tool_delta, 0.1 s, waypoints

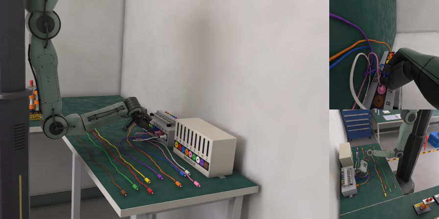R -18 614 1890, 67 67 33, -41 -3 91, 0, tips 17 45 148, 22 69 150, 8 54 75, -14 52 68. Base. Camera 663, 2 26 97, 100 -8 0

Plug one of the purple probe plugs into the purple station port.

R498500499499499499500t507532485i507467484m500500500r500500499 B500500500
